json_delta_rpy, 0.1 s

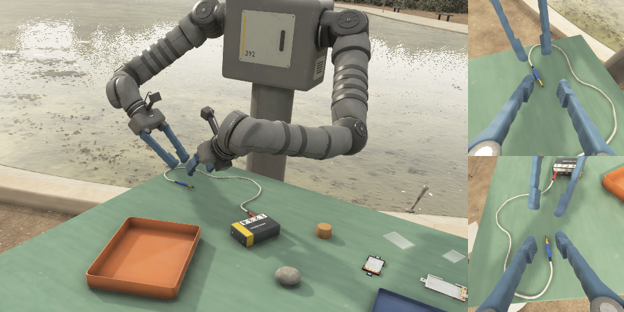R 472 -75 76, 4 79 -62, 100 -5 0, 33. L 488 6 79, -42 -64 -64, -84 55 0, 40. Camera 1339 522 533, -83 -41 -39, -46 88 6

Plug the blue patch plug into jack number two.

{"right": {"position": {"x": 0.1, "y": 1.4, "z": -12.8}, "rotation": {"roll": 0.0, "pitch": 0.1, "yaw": 0.9}, "grip": 0.19}, "left": {"position": {"x": -2.2, "y": -3.9, "z": -5.6}, "rotation": {"roll": 0.0, "pitch": 0.1, "yaw": 0.4}, "grip": 0.00}}
